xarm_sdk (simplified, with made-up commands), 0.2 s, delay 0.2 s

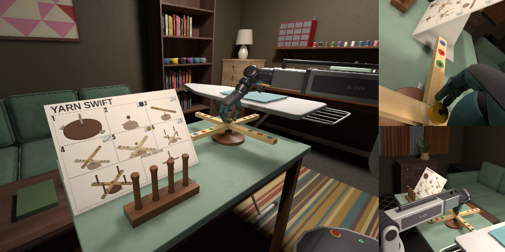R 638 232 102, 1 0 -100, 28 96 0, 38, tips 15 21 122, 23 74 123, 7 74 122, -8 31 79, -18 32 70. Base. Camera 68 926 400, 73 -58 -36, -62 -79 0
arm.set_servo_cartesian([637.8, 232.3, 101.6, 179.9, 0.8, 164.0])
arm.set_gripper_position(349)
arm.move_thumb(14.9, 21.1, 121.8)
arm.move_index(23.5, 74.3, 123.2)
arm.move_middle(6.6, 74.4, 122.5)
arm.move_ring(-8.2, 31.3, 78.5)
arm.move_little(-18.2, 32.1, 70.4)
base.move(0.0, 0.0, 0.0)

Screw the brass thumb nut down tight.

arm.set_servo_cartesian([638.3, 232.6, 101.9, 180.0, 0.3, 164.3])
arm.set_gripper_position(300)
arm.move_thumb(14.9, 24.6, 121.8)
arm.move_index(23.5, 68.8, 123.2)
arm.move_middle(6.6, 71.9, 122.5)
arm.move_ring(-8.3, 30.9, 77.8)
arm.move_little(-18.0, 32.2, 70.7)
base.move(0.1, -0.1, 0.0)
